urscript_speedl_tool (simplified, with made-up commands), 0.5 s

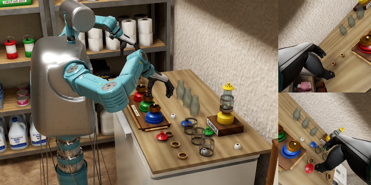R 74 734 1474, 0 100 0, 95 0 32, 68, tips 15 5 124, 21 88 126, 5 88 126. L -71 737 2005, 0 100 0, -98 0 -17, 68, tips 15 -5 125, 21 -88 126, 4 -88 125. Base. Camera 957, -1 44 90, 100 2 0

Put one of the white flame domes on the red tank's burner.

right: speedl(in_tool([-0.015, -0.001, 0.004, 0.00, -0.01, -0.03]), a=5)
right: rq_move(74)
right: set_thumb([0.000, 0.000, 0.000])
right: set_index([0.000, 0.000, 0.000])
right: set_middle([0.000, 0.000, 0.000])
left: speedl(in_tool([0.000, 0.000, 0.000, 0.00, 0.00, 0.00]), a=5)
left: rq_move(75)
left: set_thumb([0.000, 0.000, 0.000])
left: set_index([0.000, 0.000, 0.000])
left: set_middle([0.000, 0.000, 0.000])
set_base([0.000, 0.000, 0.000])
